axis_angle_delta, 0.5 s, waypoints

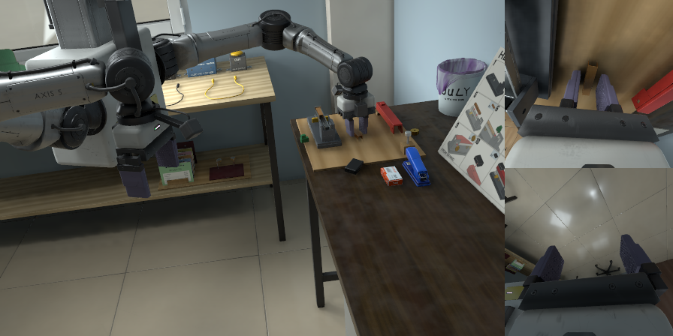R 380 -423 275, 0 0 -100, 0 -100 0, 94. L 593 321 29, 0 0 -100, 86 51 0, 28. Base. Camera 837 -1093 669, -34 82 -46, 94 32 -12

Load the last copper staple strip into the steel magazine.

left position: 0.0 0.0 0.0; gripper: 2.1
base: 0.0 0.0 0.0
